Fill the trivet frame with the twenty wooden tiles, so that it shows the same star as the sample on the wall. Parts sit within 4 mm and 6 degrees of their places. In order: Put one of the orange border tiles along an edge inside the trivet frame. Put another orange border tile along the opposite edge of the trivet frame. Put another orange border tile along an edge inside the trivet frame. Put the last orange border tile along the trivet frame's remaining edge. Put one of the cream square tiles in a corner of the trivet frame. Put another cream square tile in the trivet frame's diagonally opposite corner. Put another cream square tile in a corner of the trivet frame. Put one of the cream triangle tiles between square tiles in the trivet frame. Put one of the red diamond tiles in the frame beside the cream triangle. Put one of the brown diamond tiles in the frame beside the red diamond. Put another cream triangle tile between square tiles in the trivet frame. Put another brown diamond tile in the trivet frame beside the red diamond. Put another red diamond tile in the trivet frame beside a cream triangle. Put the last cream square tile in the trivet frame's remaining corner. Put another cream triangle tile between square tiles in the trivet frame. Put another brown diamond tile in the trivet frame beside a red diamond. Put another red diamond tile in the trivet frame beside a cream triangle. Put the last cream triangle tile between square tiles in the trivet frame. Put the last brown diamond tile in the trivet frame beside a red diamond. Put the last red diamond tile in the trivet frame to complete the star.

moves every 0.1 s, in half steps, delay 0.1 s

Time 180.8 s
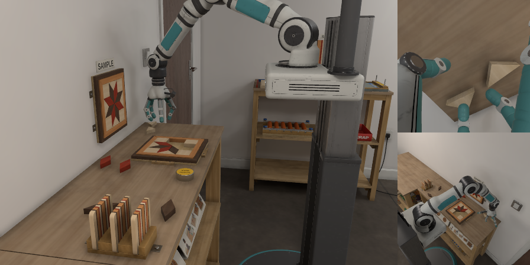C517 R454602639501600499401501516069t500458647i613463629m525534647r475534647l388463630e518470601

R478508538502506502500
R489502519
hold
hold
hold
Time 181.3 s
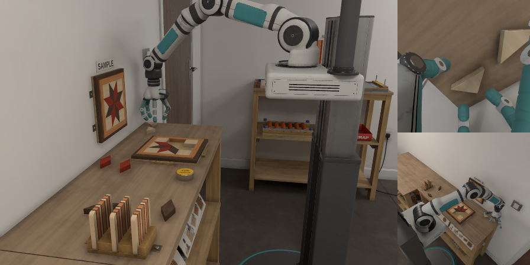C517 R448604648500600500402500520069t500458647i613463629m525534647r475534647l388463630e516479605

hold
hold
R502498498
hold
R502498498
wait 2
R502512498500502502500
R502526498
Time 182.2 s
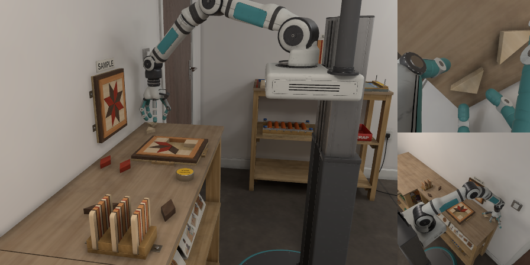C517 R448604647500600500402500520069t500458647i613463629m525534647r475534647l388463630e516479605

R502530500
R500522500
R502514498
R502506498
R502502500
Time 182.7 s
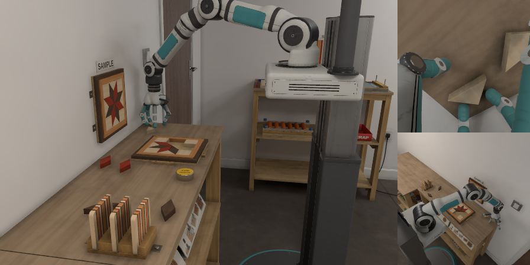C517 R448611647500600500402500521069t500458647i613463629m525534647r475534647l388463630e515483605

hold
hold
hold
Rt500504500m498497500r503497500
Rt500507500m496494500r505494500
Rt500510500m494492500r507491500
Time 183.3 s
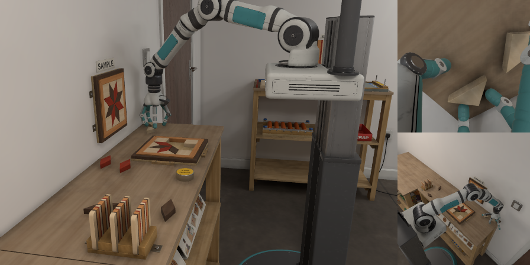C517 R448611647499600500402499521063t500461647i613463629m523532647r477532647l388463630e515483606

Rt500511500m493491500r507490500
Rt500511500m493490500r507490500
Rt500511500m493490500r507490500
Rt500506500m496495500r502497499
Rt500505498i498500501m497496498r503495498l501501501
